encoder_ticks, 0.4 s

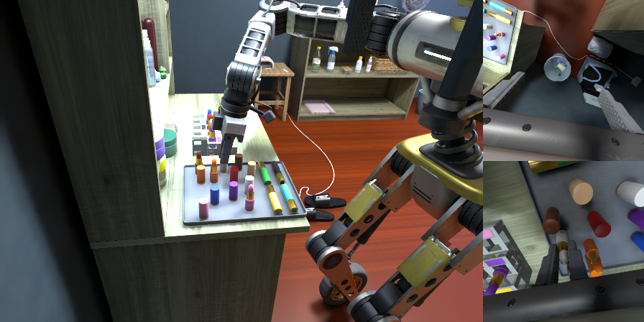R joints 94 43 -111 101 -100 68 -109, 479 -198 49, 17 -3 -99, 17 99 0, 15. L joints 134 37 -106 73 -60 110 -144, 460 241 407, 0 0 -100, 0 100 0, 110. Torso joints 333. Base. Camera 680 458 469, -30 -79 -53, -94 33 5
3121,2538,783,3196,910,2820,803,15,3570,2465,837,2873,1367,3304,413,110,333,0,0,2048

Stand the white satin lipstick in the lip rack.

3135,2542,790,3205,918,2834,804,10,3570,2466,837,2874,1368,3304,413,110,333,0,0,2048
